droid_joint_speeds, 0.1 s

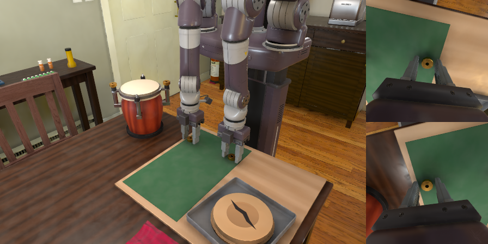R joints -38 49 47 78 -1 5 32, 327 17 28, 0 0 -100, -11 99 0, 42. L joints 2 38 64 86 0 -8 4, 301 197 29, -1 0 -100, -11 99 0, 42. Torso joints 804. Base. Camera 895 634 597, -56 -65 -51, -75 67 -3

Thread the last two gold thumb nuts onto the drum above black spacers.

[-0.01, 0.04, 0.00, -0.03, 0.00, 0.00, 0.01, 0.55, 0.00, 0.00, 0.00, 0.00, 0.00, 0.00, 0.00, 0.55, -0.001, 0.000, 0.000, 0.00]
